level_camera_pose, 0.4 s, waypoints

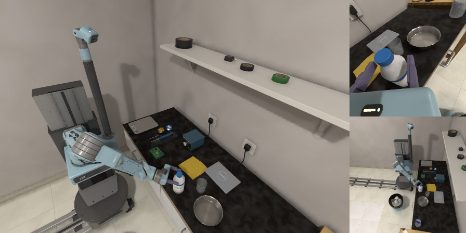R 28 794 500, 95 25 -19, -20 0 -98, 72. Camera 919, 1 59 81, 100 -2 0
R507699375595525481480500402072

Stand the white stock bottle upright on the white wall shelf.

R510712377595525481480501402072
